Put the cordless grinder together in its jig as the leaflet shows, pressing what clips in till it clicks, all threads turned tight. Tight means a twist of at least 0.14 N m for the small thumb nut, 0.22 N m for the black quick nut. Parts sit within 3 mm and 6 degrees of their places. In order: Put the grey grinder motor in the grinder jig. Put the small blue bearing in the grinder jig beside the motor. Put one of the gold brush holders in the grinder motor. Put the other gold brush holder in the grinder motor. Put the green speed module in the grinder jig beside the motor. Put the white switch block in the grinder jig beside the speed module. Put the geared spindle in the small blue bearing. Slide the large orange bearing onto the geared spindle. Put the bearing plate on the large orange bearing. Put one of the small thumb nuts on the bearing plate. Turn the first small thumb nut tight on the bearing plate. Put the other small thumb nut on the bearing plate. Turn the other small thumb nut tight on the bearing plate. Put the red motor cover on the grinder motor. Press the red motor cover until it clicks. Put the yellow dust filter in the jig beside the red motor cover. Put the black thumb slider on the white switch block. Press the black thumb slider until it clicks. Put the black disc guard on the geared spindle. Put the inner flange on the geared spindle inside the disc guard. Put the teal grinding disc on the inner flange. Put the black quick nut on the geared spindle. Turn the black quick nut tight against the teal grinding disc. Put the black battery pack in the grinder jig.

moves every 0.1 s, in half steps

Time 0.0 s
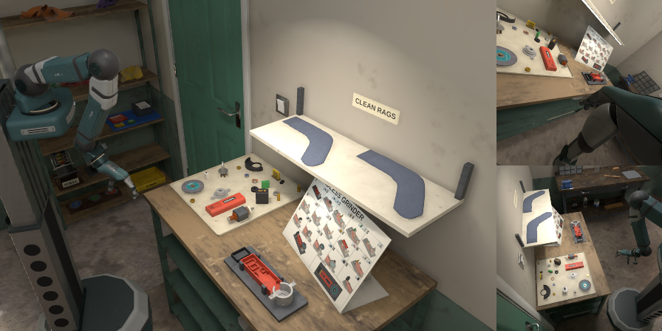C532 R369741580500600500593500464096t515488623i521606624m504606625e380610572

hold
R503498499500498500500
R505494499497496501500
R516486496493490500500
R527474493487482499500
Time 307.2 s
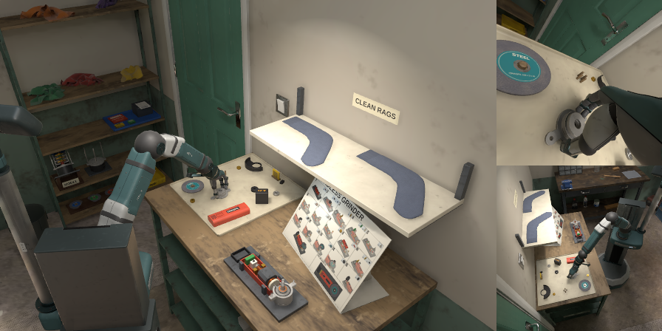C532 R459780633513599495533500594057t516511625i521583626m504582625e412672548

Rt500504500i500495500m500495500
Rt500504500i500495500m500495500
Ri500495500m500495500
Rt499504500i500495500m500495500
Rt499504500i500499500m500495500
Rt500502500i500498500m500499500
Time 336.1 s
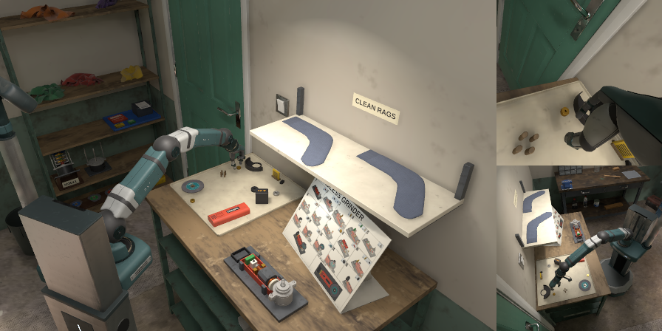C532 R477772679499600499556501583019t515523624i515571625m506543574e418696582

R504502559501496498500
R502500532
R502496513503500499500
R500498504
hold
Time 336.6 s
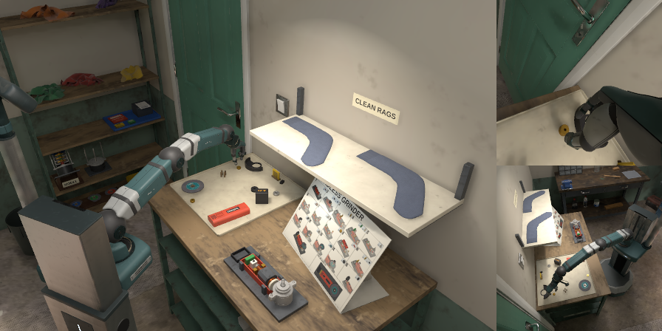C532 R478773687500600500554500584019t515523624i515571625m506543574e419709587

hold
hold
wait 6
R500504500
R500510500
R498522499
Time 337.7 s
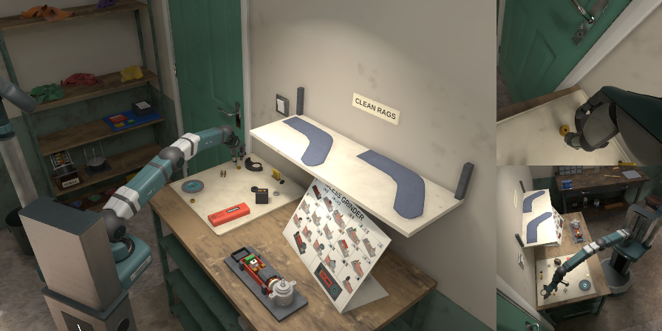C532 R478773687500600500554500584019t515523624i515571625m506543574e419709587

R499532497
R499536497
R500532500
R500522500
R500512500
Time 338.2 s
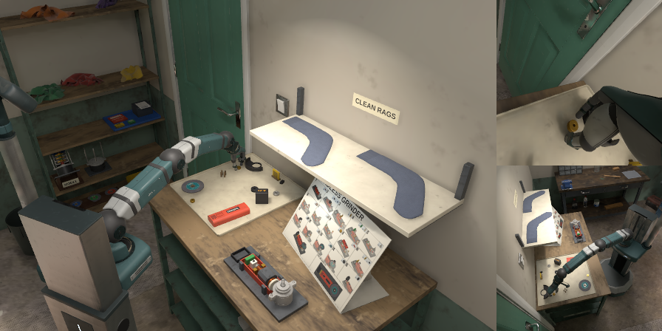C532 R478781687500600500554500584019t515523624i515571625m506543574e419711587

R500504500
hold
Rt500505500i500496500
hold
hold
Rt500504500i500496500
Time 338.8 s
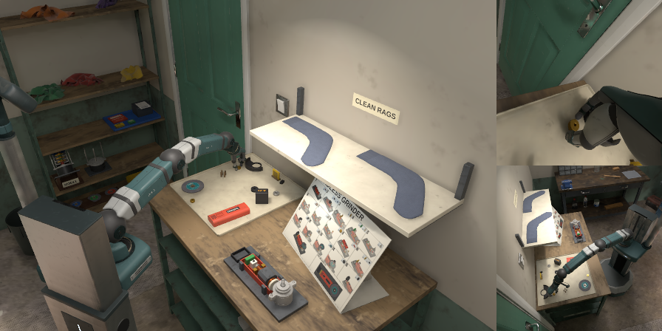C532 R478781687500600500554500584014t515527624i515568625m506543574e419712587

Rt500504500i500496500
Rt500504500i500496500
Rt500504500i500495500
Rt500504500i500494500
Rt500504500i500494500
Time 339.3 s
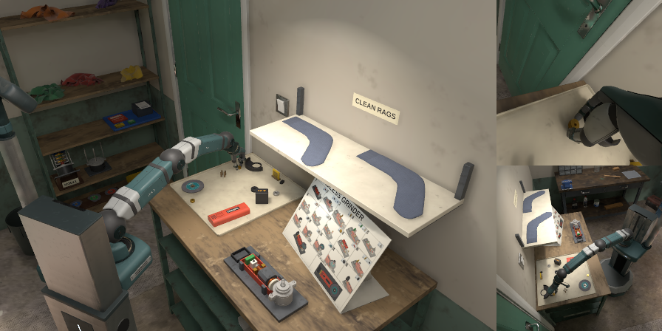C532 R478781687500600500554500584008t515531624i515566626m506543574e419712587

Rt499500500i500497499
Rt500503499i501493498m500500499
Rt500508498i501490497m500500497
Rt501508497
Rt501509498m500500497
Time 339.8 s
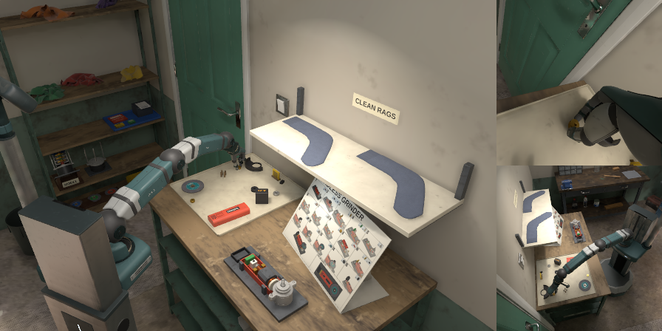C532 R478781687500600500554500584006t515533624i515563626m506544572e419712587

R501500498m500500497
R501494498t500508498m500500497
R500484500m500500497
R500460500
R499440497m500500497
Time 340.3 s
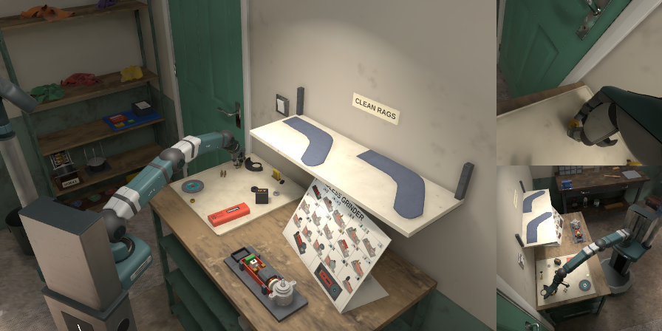C532 R478778687500600500554500584006t515533624i515563626m506544568e419710587

R503426488
R508424475500502500500
R514438450500506500500m500500497
R521456426499508502500
R528478404499512502500
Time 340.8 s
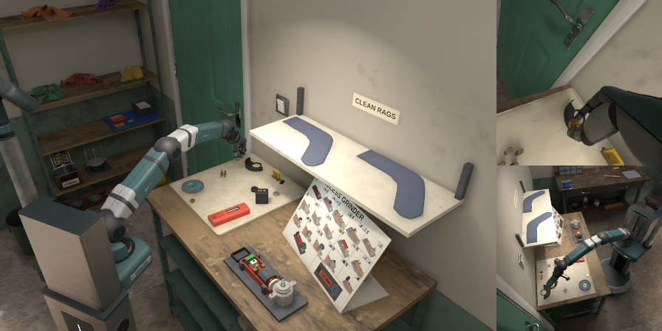C532 R480762677500600500557500582006t515533624i515563626m506544564e418693580

R531492395500512500500m500501498
R531498390500514500500
R530498389497514501500
R531500390497514501500
R531500390499516502500
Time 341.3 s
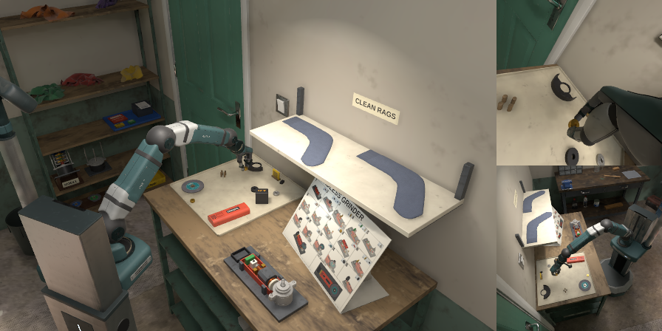C532 R487761650500600500566500575006t515533624i515563626m506545562e417675565

R533500389500516500500
R533500389500516500500
R534500390497516501500
R534500390499518502500
R534500390499518502500
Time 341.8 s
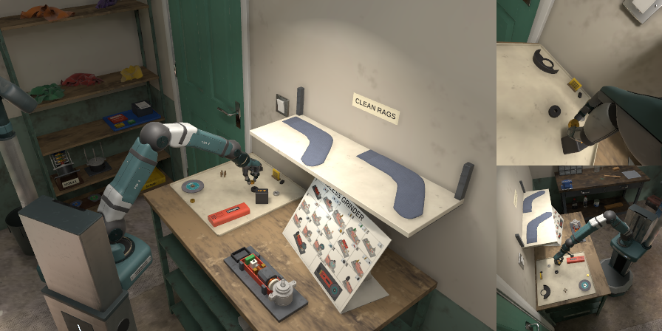C532 R494761625500600500576500565006t515533624i515563626m506545562e416665552

R533500389500518500500
R533500389500520500500
R533500389499520502500
R533500389497520501500
R534500387498520499500
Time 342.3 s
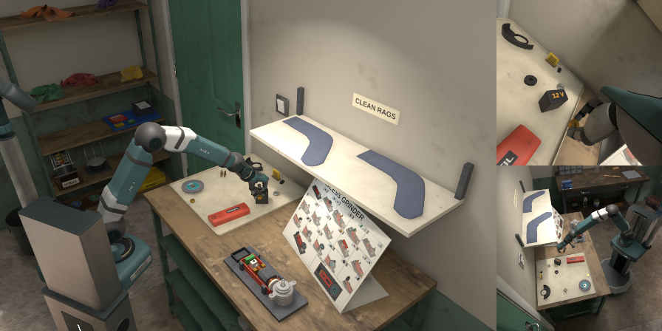C532 R502761598500600500586500551006t515533624i515563626m506545562e415660541

R534500387500522500500
R533498389500522500500
R533500389499522502500
R534498387498522499500
R532500386498522499500
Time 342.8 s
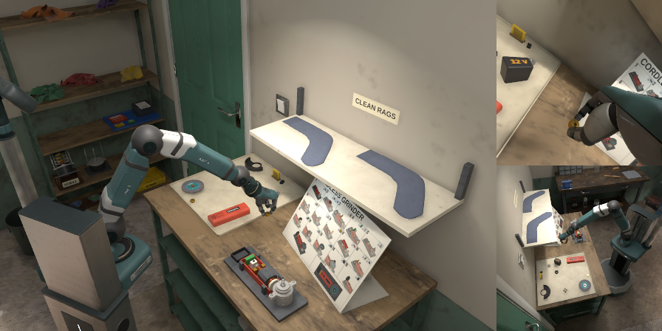C532 R510761568500600500595500532006t515533624i515563626m506545562e415658531

R532500386498522499500
R532500386499522502500
R531500388500522500500
R531500388500522500500
R531500388498522499500
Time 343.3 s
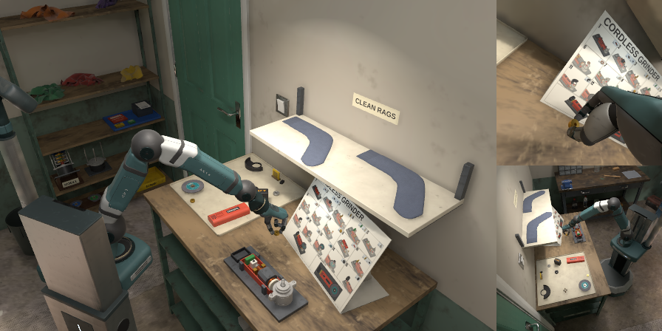C532 R517761540500600500599500513006t515533624i515563626m506545562e418658523

R532500386498522499500
R532500386500522500500
R532498386500522500500
R529500387498520499500
R526500396498518499500
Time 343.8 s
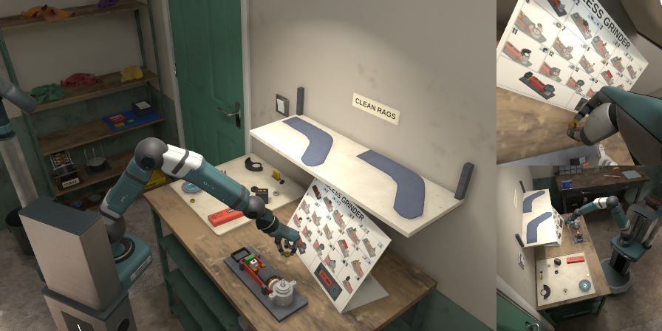C532 R525761512500600500600500494006t515533624i515563626m506545562e422661514

R523500409498516499500
R516500435500510500500
R509500461500506500500
hold
hold
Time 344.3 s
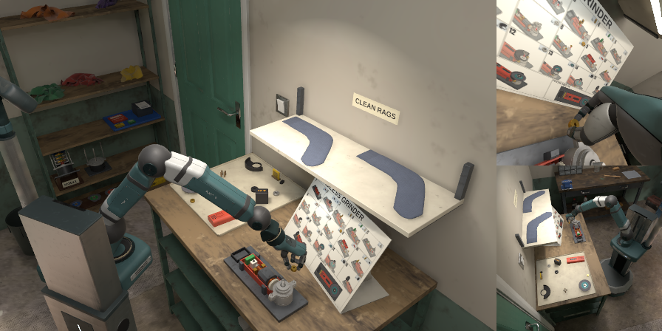C532 R529761498500600500599500485006t515533624i515563626m506545562e425663510

R499498497
hold
R500500500
B500500504
B500500512
B500500522
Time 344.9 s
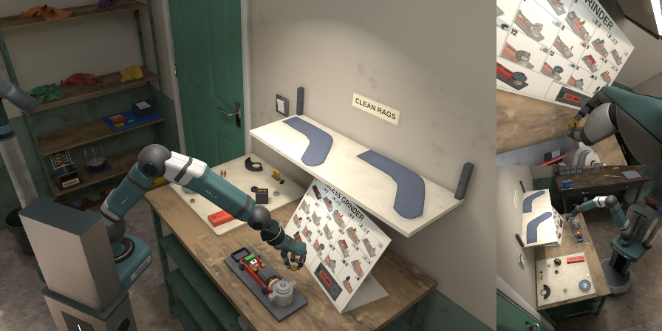C532 R529761499500600500599500486006t515533624i515563626m506545562e425663510

R499498502 B500500532
B500500541
R499500502 B500500550
R499500502 B500500557
B500500564
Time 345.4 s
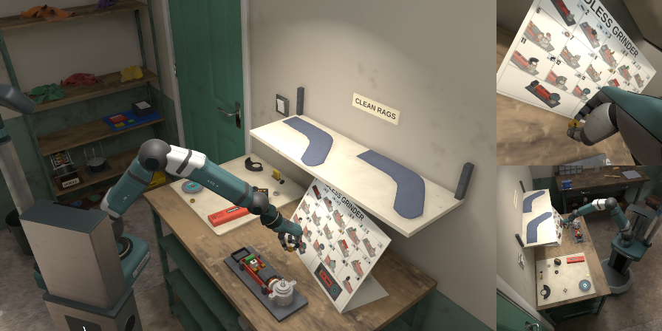C532 R527761525500600500600500502006t515533624i515563626m506545562e423663519

B500500570
R499500502 B500500576
B500500580
B500500583
B500500585
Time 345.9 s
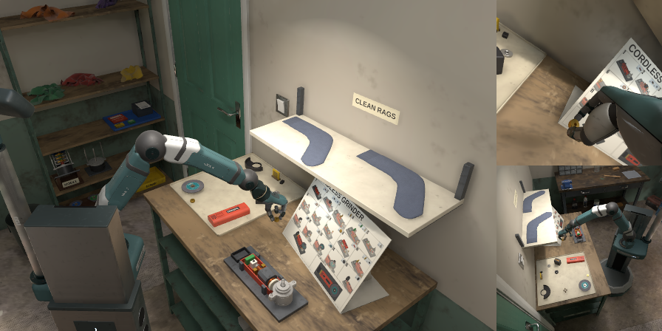C532 R516761566500600500596500528006t515533624i515563626m506545562e417663533

B500500588
B500500588
B500500587
B500500585
B500500582
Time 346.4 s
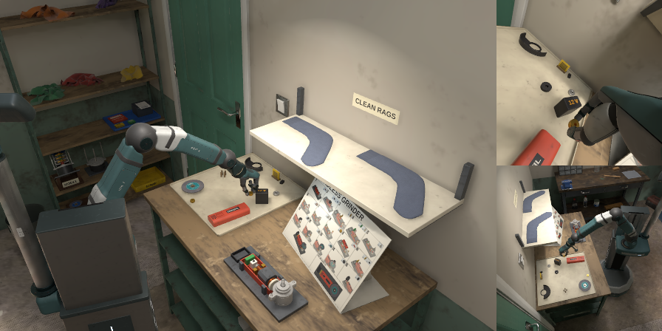C532 R490761608500600500583500556006t515533624i515563626m506545562e405663546

B500500578
B500500573
B500500567
B500500560
B500500553
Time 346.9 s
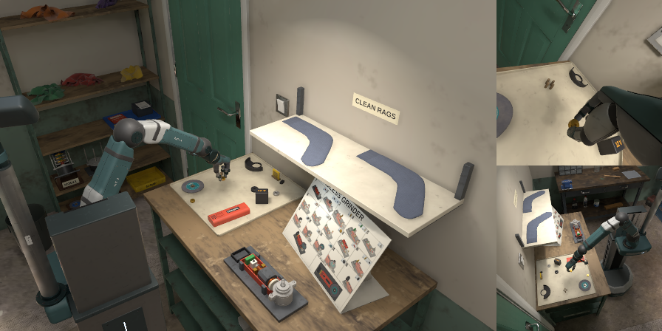C532 R459761636500600500566500575006t515533624i515563626m506545562e394663554

R502500501 B500500545
B500500537
B500500528
R501498498 B500500518
B500500508
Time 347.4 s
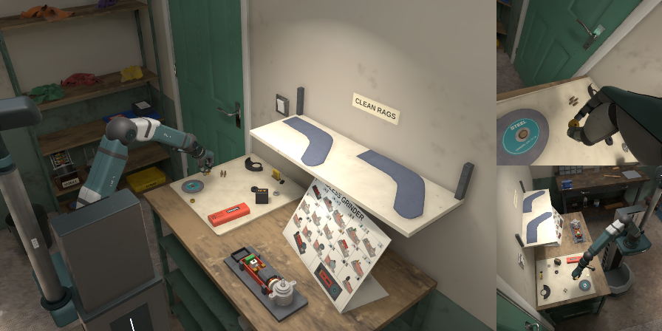C532 R443761646500600500556500583006t515533624i515563626m506545562e387663557

B503500502
R500500500 B508500500
B510500500
B506500498
B501500493
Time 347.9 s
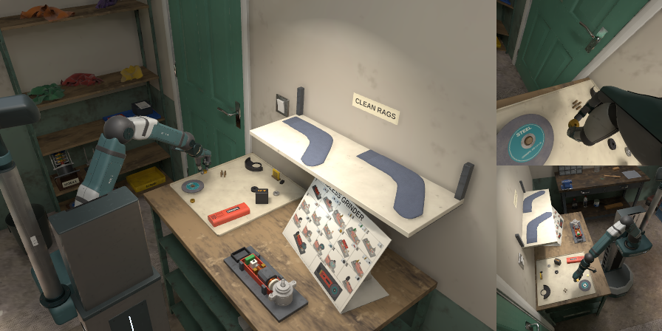C532 R440761648500600500556500583006t515533624i515563626m506545562e385663560

B499500485
B499500475
R500500500 B500500465
B500500456
B500500448
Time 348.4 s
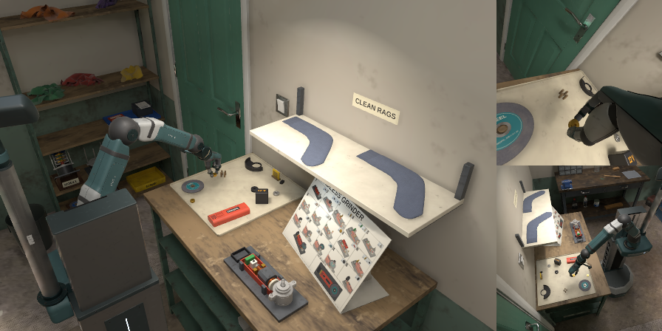C532 R454761640500600500564500577006t515533624i515563626m506545562e391663557

R500500500500500500500 B500500442
B500500435
B500500429
R501500498 B500500423
B500500419
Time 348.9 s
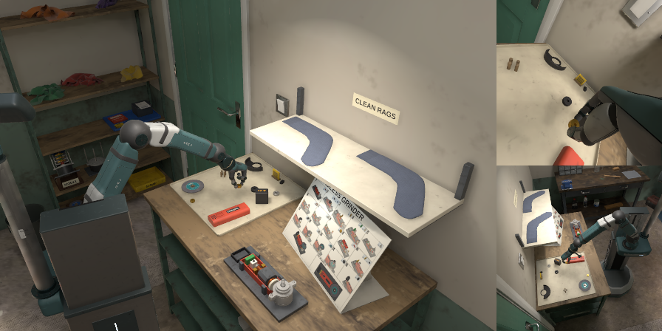C532 R483761615500600500580500560006t515533624i515563626m506545562e402663550

B500500416
B500500414
B500500412
B500500413
B500500414
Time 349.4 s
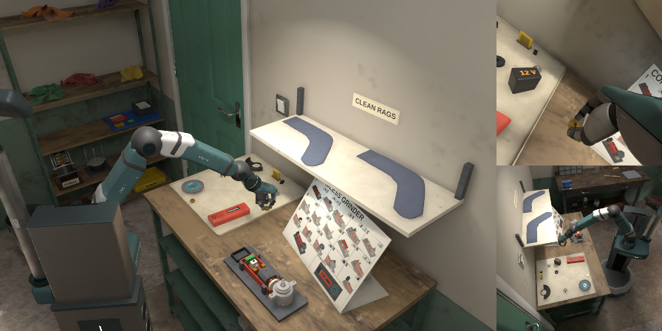C532 R511761575500600500594500533006t515533624i515563626m506545562e414663537

B500500415
B500500418
B500500422
B500500427
B500500433
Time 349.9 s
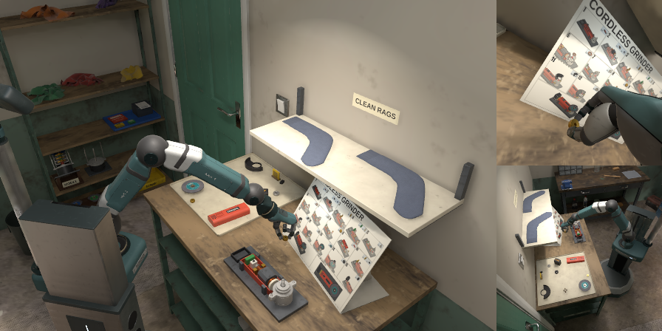C532 R525761531500600500600500505006t515533624i515563626m506545562e421663523

R500500500 B500500440
Rt499508497 B500500447
B500500455
B500500464
R500498500 B500500473
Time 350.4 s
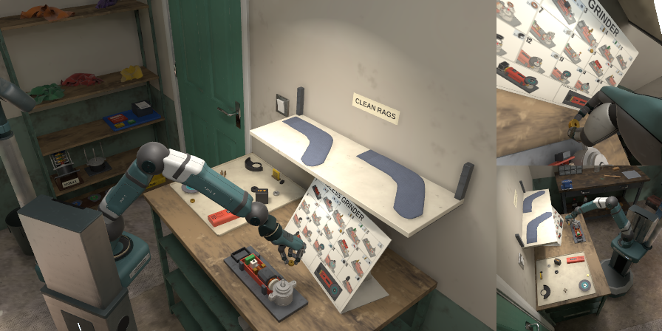C532 R527761503500600500599500487006t514533624i515563626m506545562e423663513

R501498503 B500500482
hold
R499500502
hold
R500500500
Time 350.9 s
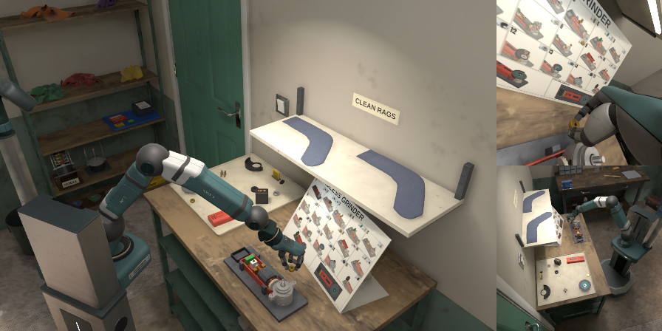C532 R527761498500600500599500484006t514533624i515563626m506545562e423663511

hold
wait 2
R500496496
R501492487499502497500
R503486469499506495500
R504486455499508495500
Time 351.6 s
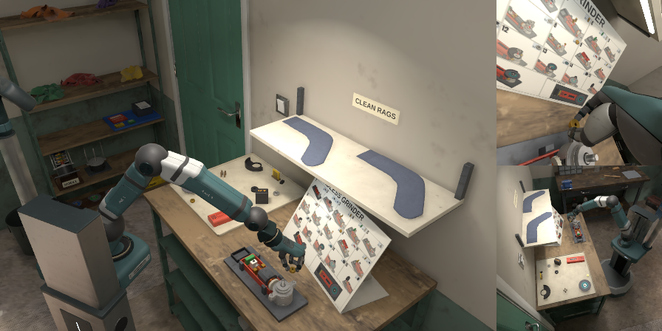C532 R527760495502600500598498482006t514533624i515563626m506545562e422663510

R505502461499506495500
R503518472499504497500t501508498
R501522487
R501516494
hold
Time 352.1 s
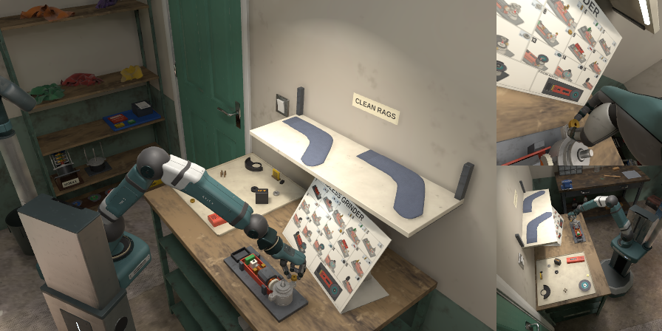C532 R528763489504600499598496479006t515533624i515563626m506545562e424664508

R498504499
hold
hold
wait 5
R500500500501502498500
hold
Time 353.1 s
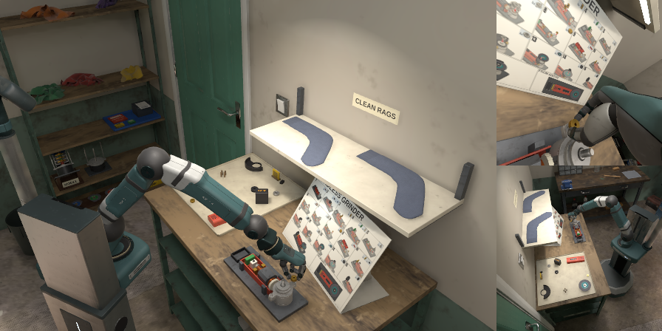C532 R528763489504600499598496479006t515533624i515563626m506545562e424664508

hold
R500500500
R500504500
R500506500501502498500
R500508500
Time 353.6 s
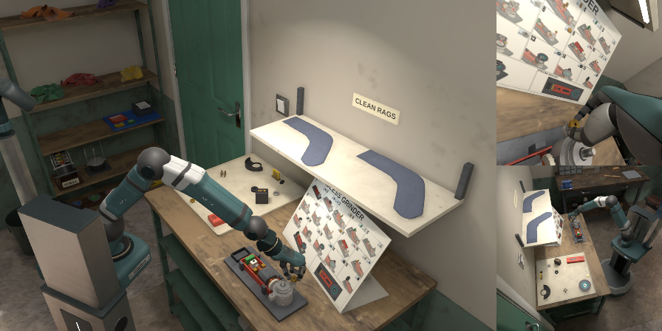C532 R528763489505600500597495478006t515533624i515563626m506545562e424664508

R500506500500500500500t502508498
hold
hold
hold
R500502500
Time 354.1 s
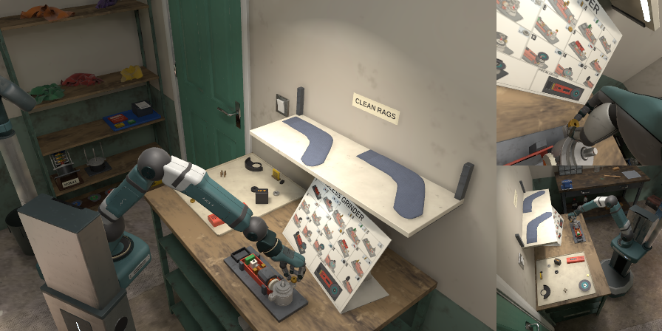C532 R528764489505600500597495478006t516533624i515563626m506545562e425665508

R500504500
R500506500
R500506500t500506498i501494498
Rt500502500i500498500
Rt500499500i500501500
Rt500497500i500503500
Rt500495500i500505500
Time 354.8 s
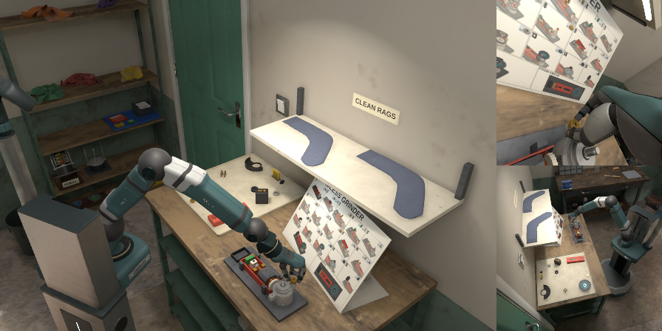C532 R528765489505600500597495478009t516531624i515565626m506545562e425665508

hold
Ri500502500m500499503
Rt500498500m500499506
hold
R500496500t499499500m500500505
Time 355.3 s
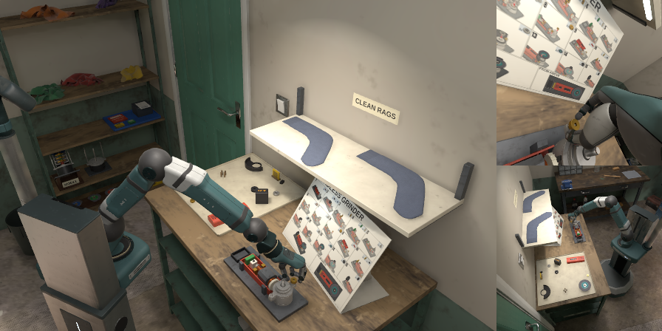C532 R528766489505600500597495478014t516527624i515568626m506544567e425665508

R499492502
R499488502
R500484500t500499500m500500502
R500486500m500500502
R500490500m500500502
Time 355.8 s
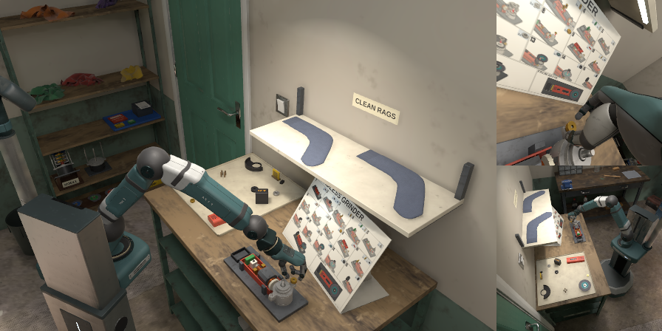C532 R528763489505600500597495478015t515526624i515568626m507544571e424664508

Rm500500502
Rm500500502
Rm500500502
hold
hold
R500494500
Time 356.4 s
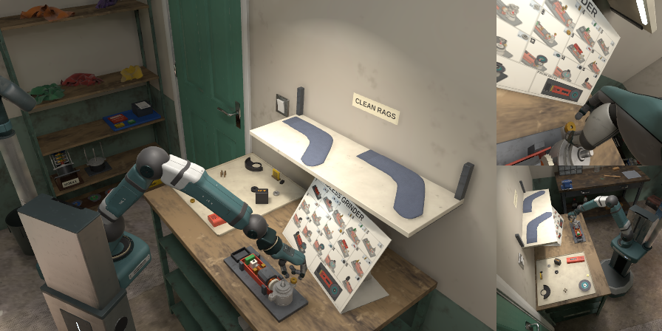C532 R528762489505600500597495478015t515526624i515568626m507543574e424664508

R500488500
R500484500
R500486500
R500492500
hold
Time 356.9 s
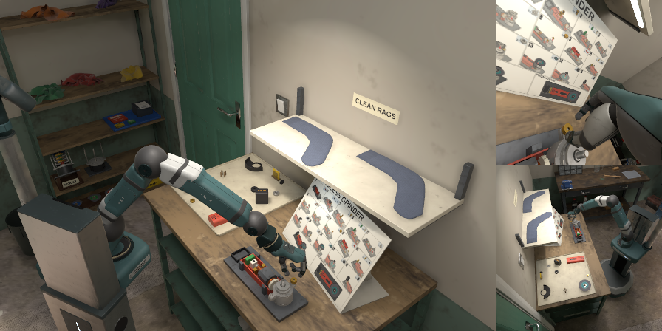C532 R528759489505600500597495478015t515526624i515568626m507543574e423663508

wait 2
Rt500496501i500505501m499500505
Rt500485502i500518502m499504521
Rt500472501i501528500m497525543
Rt500468498i505529498m497548544
Rt500476497i506521497m499557529
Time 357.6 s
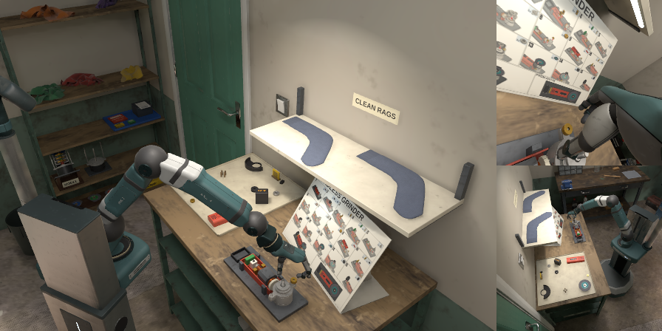C532 R528759489505600500597495478076t515496625i518599626m503575622e423663508

Rt500487497m501537509
Rm501521501
hold
hold
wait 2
R500498500496496502500
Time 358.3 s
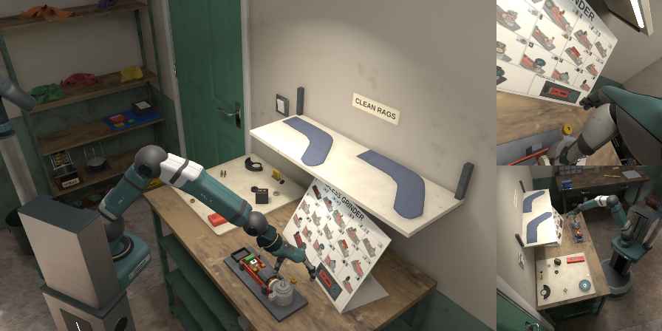C532 R528759489505600500597495478096t515488623i521606624m504606626e423663508

R502496501492488505500
R506494501481470512500
R511492502470452519500
R513490501461438526500
R511488502459428529500
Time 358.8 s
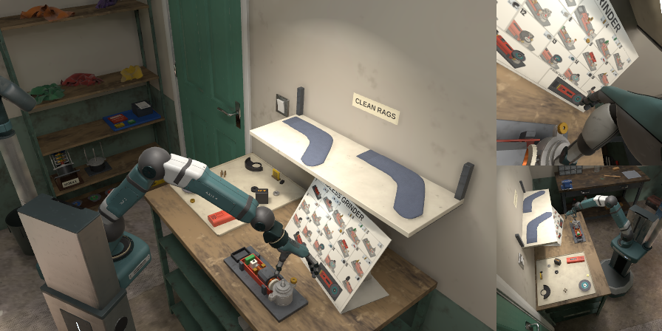C532 R529758489495598480599507508096t515488623i521606624m504606626e426665509

R511488502459422529500
R509488501460420527500
R510488499463420527500
R508488498466418526500
R508490498468416525500
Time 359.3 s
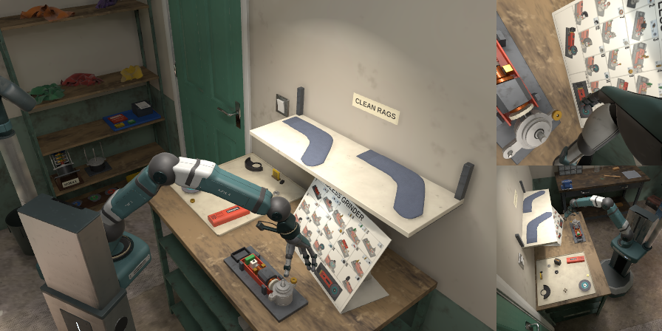C532 R532754487500584445567541562096t515488623i521606624m504606626e432671510

R507488497471416525500
R506488494474414527500
R505486491477414526500
R505488491480412525500
R505486491483412525500
